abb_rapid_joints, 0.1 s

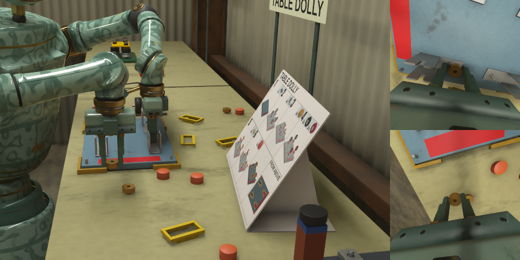R joints 105 46 -83 95 -130 119 -111, 565 -249 69, 0 0 -100, 87 50 0, 27. L joints 126 6 -117 82 138 -82 121, 549 9 41, 0 0 -100, -51 86 0, 38. Torso joints 188. Base. Camera 1071 -1131 495, -31 89 -33, 94 33 2
T_ROB_R: MoveAbsJ [104.9,46.0,-82.9,95.1,-130.4,119.1,-111.1], vmax, fine, tool0;
T_ROB_R: g_MoveTo 26.9;
T_ROB_L: MoveAbsJ [125.8,6.3,-117.4,82.5,138.1,-82.3,121.2], vmax, fine, tool0;
T_ROB_L: g_MoveTo 38.1;
Set_torso [187.8];
Set_base [0.0,0.0,0.0];

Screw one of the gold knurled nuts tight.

T_ROB_R: g_MoveTo 17.0;
T_ROB_L: MoveAbsJ [129.6,4.5,-122.9,82.7,141.9,-76.7,144.9], vmax, fine, tool0;
Set_base [0.1,-0.1,0.0];
